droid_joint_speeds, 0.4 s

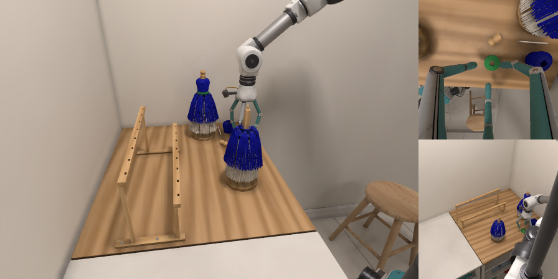R joints 94 105 -136 75 -81 49 -66, 191 -714 68, -1 -2 -100, -83 -56 2, 59, tips 0 -36 199, 31 18 200, -31 18 199. Torso joints 531. Base. Camera 825 -114 518, -53 -69 -49, -79 61 1

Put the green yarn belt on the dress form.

[-0.13, -0.14, -0.14, -0.15, 0.40, -0.16, -0.14, 0.66, 0.000, 0.000, 0.000, 0.000, 0.000, 0.000, 0.000, 0.000, 0.000, -0.002, 0.000, 0.000, 0.000]
